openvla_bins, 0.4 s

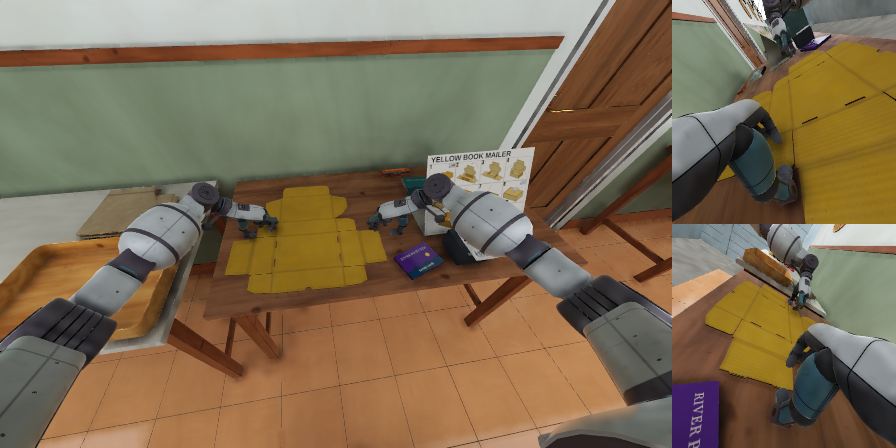R 179 29 850, -15 66 73, -98 -19 -3, 25, tips 24 27 133, 25 90 135, 8 54 93. L -290 35 892, 14 64 76, -94 33 -11, 26, tips 24 -26 133, 25 -90 135, 8 -54 92. Base. Head -9 47. Camera 1460, 0 -68 -73

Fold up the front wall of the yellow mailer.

128 128 128 128 128 128 55 128 128 128 128 128 128 128 128 128 137 126 129 128 128 128 57 128 128 128 128 128 128 128 128 128 128 128 128 128 128
